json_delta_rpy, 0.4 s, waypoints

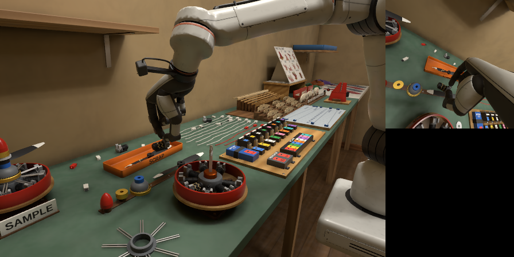R 550 371 109, -4 -6 -100, 94 -33 -1, 5, tips 24 48 155, 25 84 157, 9 64 90, -14 61 80, -31 59 73. Base. Camera 111 821 334, 59 -76 -29, -79 -62 1

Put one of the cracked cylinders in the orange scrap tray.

{"arm": {"position": {"x": 109.8, "y": 27.8, "z": -40.2}, "rotation": {"roll": 0.7, "pitch": -0.9, "yaw": 6.7}, "grip": 0.00, "thumb": {"thumb_x": 1.0, "thumb_y": 7.4, "thumb_z": -3.3}, "index": {"index_x": 1.2, "index_y": -6.6, "index_z": -3.2}, "middle": {"middle_x": 0.0, "middle_y": 0.0, "middle_z": 0.3}, "ring": {"ring_x": -0.2, "ring_y": 0.3, "ring_z": 0.2}, "little": {"little_x": 0.6, "little_y": -0.5, "little_z": 0.7}}}
